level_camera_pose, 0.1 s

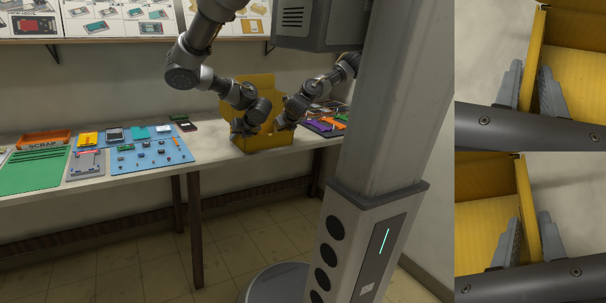R 241 434 1099, -11 74 66, 91 -20 37, 22. L 37 433 1018, -39 74 55, 91 20 37, 21. Base. Camera 463, 0 44 90, 100 -1 0
R560608525489574566591480537022 L509608505461574555591520537021 B500500500

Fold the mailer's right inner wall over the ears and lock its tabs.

R561611526489573567591480537021 L509610504460572557590520538020
